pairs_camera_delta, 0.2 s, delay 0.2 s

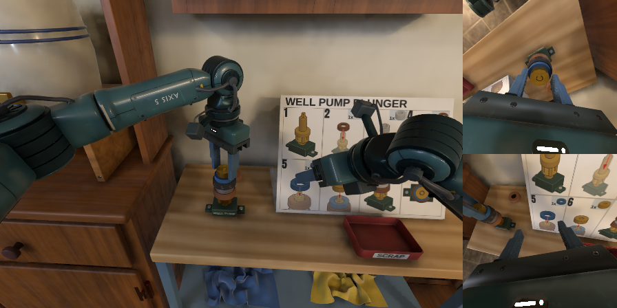R 178 41 450, -21 23 95, 95 -17 25, 70. L -17 33 510, 0 84 55, -69 -40 61, 46. Base. Camera 442, 0 -84 -54

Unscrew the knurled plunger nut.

L: position x=-1 y=+0 z=+0 grip=-42 | base forward=+0 left=+0 turn_left=+0.0
